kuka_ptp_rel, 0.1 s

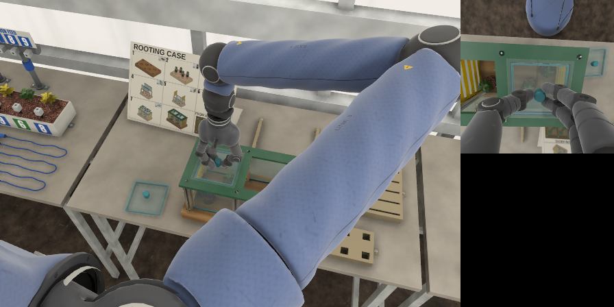R joints 98 33 -115 115 -67 -3 79, 659 -124 218, 1 3 -100, -1 100 3, 12, tips 0 -17 176, 15 17 178, -15 19 178. Torso joints 916. Base. Camera 31 -343 1111, 59 17 -79, 27 -96 -1

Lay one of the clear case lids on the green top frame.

GRIP(18.9)
SET_thumb({thumb_x 0.0, thumb_y -1.7, thumb_z 0.0})
SET_index({index_x 0.0, index_y 1.8, index_z 0.1})
SET_middle({middle_x 0.0, middle_y 1.8, middle_z 0.1})
